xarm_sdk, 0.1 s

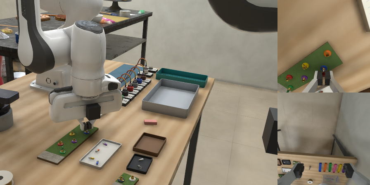R 694 -360 241, 0 0 -100, 0 -100 0, 80. L 268 45 31, -3 3 -100, 69 72 0, 4. Camera 575 -658 444, -21 90 -37, 97 25 7
right.set_servo_cartesian([694.4, -360.0, 240.5, -180.0, 0.0, 0.0])
right.set_gripper_position(850)
left.set_servo_cartesian([267.6, 45.1, 31.5, 180.0, -2.6, 136.0])
left.set_gripper_position(43)

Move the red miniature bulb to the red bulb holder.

right.set_servo_cartesian([694.4, -360.0, 240.6, -180.0, 0.0, 0.0])
left.set_servo_cartesian([267.7, 45.3, 31.4, 180.0, -2.6, 164.0])
left.set_gripper_position(42)
